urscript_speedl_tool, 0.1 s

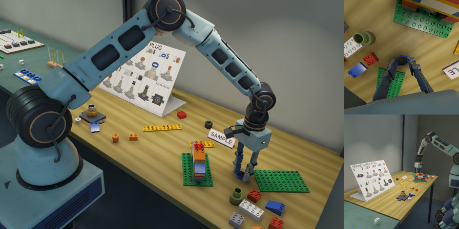R 268 637 711, -1 100 1, -52 -1 86, 35. Base. Camera 661, 3 52 86, 100 -6 0

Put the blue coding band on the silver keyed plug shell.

speedl(in_tool([0.001, 0.001, -0.074, 0.00, 0.00, 0.00]), a=5)
rq_move(199)
set_base([0.000, 0.000, 0.00])
